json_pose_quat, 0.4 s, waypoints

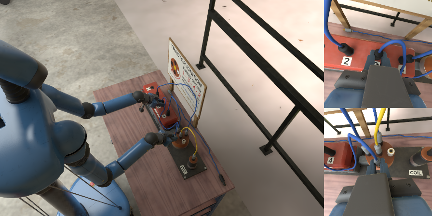R 609 -223 950, 74 -6 -67, -8 -100 0, 16. L 721 31 950, 69 -18 -70, -26 -97 -1, 21. Base. Camera 40 -757 2319, 39 45 -81, 76 -64 1
{"right": {"position": [0.609, -0.223, 0.950], "rotation": [0.016, 0.913, -0.039, 0.405], "gripper": 0.016}, "left": {"position": [0.721, 0.031, 0.950], "rotation": [0.047, 0.914, -0.120, 0.386], "gripper": 0.021}, "base": [0.000, 0.000, 0.000]}

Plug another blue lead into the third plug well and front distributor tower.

{"right": {"position": [0.614, -0.223, 0.946], "rotation": [0.016, 0.914, -0.040, 0.404], "gripper": 0.000}, "left": {"position": [0.725, 0.031, 0.942], "rotation": [0.049, 0.916, -0.118, 0.380], "gripper": 0.000}, "base": [0.000, 0.000, -0.001]}
